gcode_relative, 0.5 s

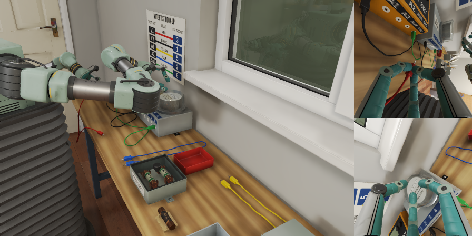R 565 -299 990, 73 -37 -57, -51 25 -82, 28, tips 0 -22 146, 19 11 147, -19 11 147. L 517 121 867, 20 -81 -55, 38 -45 81, 4, tips 0 5 143, 13 -4 145, -11 -4 145. Base. Camera -237 -1085 1397, 67 59 -45, 67 -75 0

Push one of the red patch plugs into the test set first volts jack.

T2 G91 G1 X49.5 Y56.6 Z-9.9 A-3.7 B3.4 C19.6 S0.0
T2 M100 (index) -1.1 -0.6 -0.5
T2 M100 (middle) 1.0 -1.2 -0.8
